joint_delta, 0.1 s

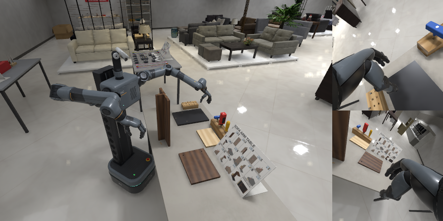R joints 27 125 -15 117 136 -51 -18, 496 -343 1157, 2 0 -100, 82 58 2, 45, tips 17 16 124, 26 78 124, 6 78 124, -15 78 121. L joints 49 87 -68 76 79 -56 54, 562 613 898, -18 -17 -97, -67 -70 25, 73, tips 17 -2 124, 28 -91 125, 6 -92 125, -17 -91 121. Torso joints 649. Base. Camera 1039 -860 1799, -45 70 -56, 84 54 -1

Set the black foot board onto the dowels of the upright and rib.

R499500501500499500500500t500500500i500500500r500500500 L464451488459472553516500t500500500i500500500m500500500r500500500 B500500500
